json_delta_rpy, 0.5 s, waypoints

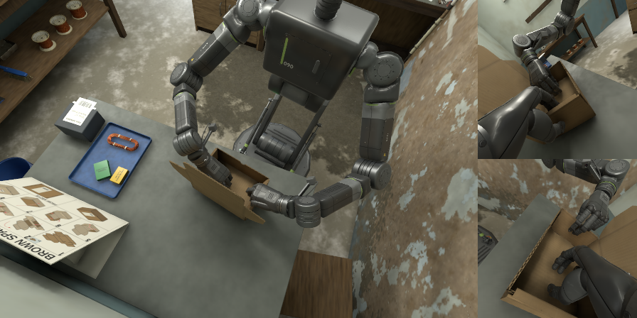R 474 -66 18, -1 0 -100, 5 100 0, 28, tips 15 25 124, 24 69 125, 6 68 125, -10 41 65, -21 39 58. L 469 90 50, 1 -24 -97, -2 97 -24, 10, tips 15 -33 123, 22 -58 124, 6 -59 123, -10 -44 55, -22 -41 52. Base. Camera 724 132 900, -37 -19 -91, -53 85 4

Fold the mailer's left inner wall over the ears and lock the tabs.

{"right": {"position": {"x": 0.3, "y": 0.1, "z": -0.8}, "rotation": {"roll": 0.0, "pitch": 0.1, "yaw": 0.0}, "thumb": {"thumb_x": 0.3, "thumb_y": -0.2, "thumb_z": 0.7}, "index": {"index_x": 0.0, "index_y": 0.1, "index_z": 0.0}, "middle": {"middle_x": 0.0, "middle_y": 0.2, "middle_z": 0.2}, "ring": {"ring_x": -0.1, "ring_y": 0.0, "ring_z": 0.2}, "little": {"little_x": -0.1, "little_y": 0.2, "little_z": 0.1}}, "left": {"position": {"x": -4.3, "y": -1.3, "z": -22.3}, "rotation": {"roll": 0.1, "pitch": 2.5, "yaw": 0.0}, "grip": 0.19, "thumb": {"thumb_x": -0.1, "thumb_y": 4.3, "thumb_z": 0.4}, "index": {"index_x": 0.5, "index_y": -3.5, "index_z": 0.1}, "middle": {"middle_x": 0.6, "middle_y": -3.9, "middle_z": 0.1}, "ring": {"ring_x": 0.0, "ring_y": -0.5, "ring_z": 0.5}, "little": {"little_x": 0.1, "little_y": -0.1, "little_z": -0.4}}, "base": {"forward": 0.1, "left": 0.1, "turn_left": 0.0}}
